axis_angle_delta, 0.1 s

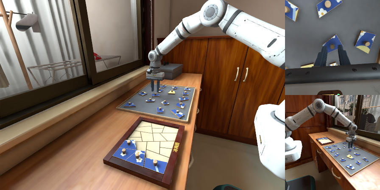R 710 -137 54, -1 1 -100, 99 16 -1, 26. Camera 289 633 369, 53 -76 -37, -83 -56 -3

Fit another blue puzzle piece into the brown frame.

position: 0.0 -0.2 -0.4; rotation: -0.76 -0.62 -0.22 0.2
